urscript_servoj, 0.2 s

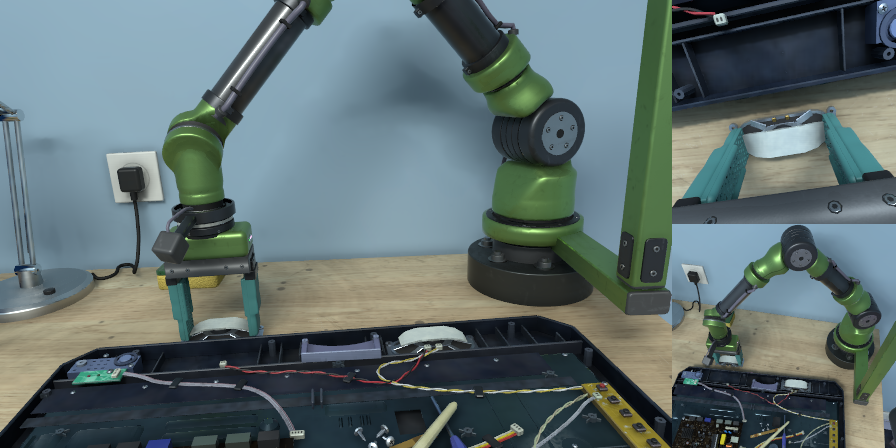R joints -20 37 -2 101 -11 49 89, 415 135 19, 0 0 -100, 100 8 0, 71. Camera 239 661 298, 5 -96 -29, -100 -4 -6
servoj([-0.3429, 0.6409, -0.0366, 1.7624, -0.1955, 0.8607, 1.5606])
rq_move(62)

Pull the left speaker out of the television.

servoj([-0.3427, 0.6457, -0.0365, 1.7630, -0.1933, 0.8541, 1.5619])
rq_move(22)
